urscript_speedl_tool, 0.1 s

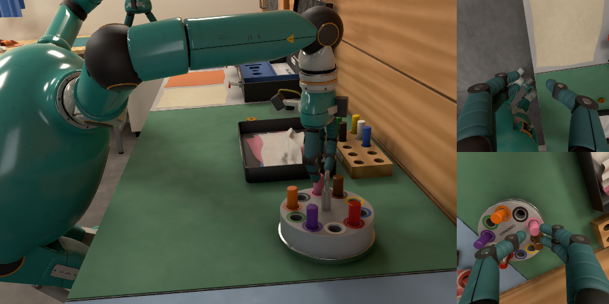R 135 330 654, 3 100 3, 47 -4 88, 21, tips 0 -20 145, 12 19 146, -12 19 146. L -303 201 1451, 0 100 1, 99 0 -17, 42, tips 0 30 146, 12 -29 147, -12 -29 146. Base. Camera 433, -3 40 92, 100 7 0

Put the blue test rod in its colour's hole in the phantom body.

speedl(in_tool([0.007, 0.003, -0.115, 0.00, 0.00, 0.00]), a=5) # right
rq_move(212) # right
set_thumb([0.000, 0.000, 0.000]) # right
set_index([0.000, 0.000, 0.000]) # right
set_middle([0.000, 0.000, 0.000]) # right
speedl(in_tool([0.000, 0.000, 0.000, 0.00, 0.00, 0.00]), a=5) # left
rq_move(170) # left
set_thumb([0.000, 0.000, 0.000]) # left
set_index([0.000, 0.000, 0.000]) # left
set_middle([0.000, 0.000, 0.000]) # left
set_base([0.000, 0.000, 0.00])
